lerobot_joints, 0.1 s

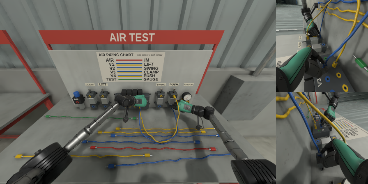R joints 38 27 -7 49 106 -64 -133, 648 -272 908, 75 30 -59, 0 89 46, 0, tips 19 38 123, 17 60 126, 7 45 62, -11 43 56, -22 42 51. L joints 46 16 -45 81 46 -44 -69, 631 -22 958, 77 -1 -64, 1 100 -1, 6, tips 22 -29 123, 16 -55 124, 6 -44 65, -10 -42 58, -22 -41 53. Torso joints 317. Base. Head 0 30. Camera 111 0 1394, 84 0 -54, 0 -100 0
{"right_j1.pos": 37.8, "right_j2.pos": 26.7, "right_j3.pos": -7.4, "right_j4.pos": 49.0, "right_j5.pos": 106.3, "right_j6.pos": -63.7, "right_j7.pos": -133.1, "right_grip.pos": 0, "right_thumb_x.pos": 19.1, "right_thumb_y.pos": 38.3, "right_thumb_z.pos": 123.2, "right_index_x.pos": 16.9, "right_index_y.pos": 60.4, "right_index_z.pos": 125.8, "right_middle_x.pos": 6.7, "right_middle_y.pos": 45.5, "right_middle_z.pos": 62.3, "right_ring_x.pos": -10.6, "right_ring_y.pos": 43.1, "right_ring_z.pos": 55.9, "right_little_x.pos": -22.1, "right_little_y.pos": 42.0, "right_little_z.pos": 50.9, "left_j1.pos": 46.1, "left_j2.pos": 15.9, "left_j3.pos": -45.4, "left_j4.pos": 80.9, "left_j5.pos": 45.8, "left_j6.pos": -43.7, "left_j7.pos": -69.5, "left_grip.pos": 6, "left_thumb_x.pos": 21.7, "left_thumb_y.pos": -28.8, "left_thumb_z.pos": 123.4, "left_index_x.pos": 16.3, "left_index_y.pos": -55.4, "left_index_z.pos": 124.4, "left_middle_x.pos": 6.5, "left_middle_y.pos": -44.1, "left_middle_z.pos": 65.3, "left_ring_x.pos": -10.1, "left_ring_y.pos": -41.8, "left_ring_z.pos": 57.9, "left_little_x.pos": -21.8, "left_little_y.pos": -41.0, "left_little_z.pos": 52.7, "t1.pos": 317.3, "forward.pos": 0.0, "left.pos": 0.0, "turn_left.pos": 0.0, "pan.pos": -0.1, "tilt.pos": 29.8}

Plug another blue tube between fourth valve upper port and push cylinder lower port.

{"right_j1.pos": 40.3, "right_j2.pos": 25.8, "right_j3.pos": -7.6, "right_j4.pos": 45.1, "right_j5.pos": 106.2, "right_j6.pos": -63.5, "right_j7.pos": -134.8, "right_grip.pos": 0, "right_thumb_x.pos": 19.5, "right_thumb_y.pos": 67.5, "right_thumb_z.pos": 108.9, "right_index_x.pos": 21.7, "right_index_y.pos": 28.1, "right_index_z.pos": 109.9, "right_middle_x.pos": 6.7, "right_middle_y.pos": 45.5, "right_middle_z.pos": 62.2, "right_ring_x.pos": -10.3, "right_ring_y.pos": 42.8, "right_ring_z.pos": 56.0, "right_little_x.pos": -21.5, "right_little_y.pos": 41.6, "right_little_z.pos": 51.0, "left_j1.pos": 46.5, "left_j2.pos": 15.4, "left_j3.pos": -45.5, "left_j4.pos": 79.7, "left_j5.pos": 46.2, "left_j6.pos": -43.4, "left_j7.pos": -70.1, "left_grip.pos": 0, "left_thumb_x.pos": 17.7, "left_thumb_y.pos": -49.8, "left_thumb_z.pos": 118.4, "left_index_x.pos": 19.3, "left_index_y.pos": -36.4, "left_index_z.pos": 117.4, "left_middle_x.pos": 6.5, "left_middle_y.pos": -44.1, "left_middle_z.pos": 67.3, "left_ring_x.pos": -10.1, "left_ring_y.pos": -41.8, "left_ring_z.pos": 59.9, "left_little_x.pos": -20.8, "left_little_y.pos": -40.0, "left_little_z.pos": 54.7, "t1.pos": 317.3, "forward.pos": 0.0, "left.pos": 0.0, "turn_left.pos": 0.0, "pan.pos": 0.1, "tilt.pos": 29.7}
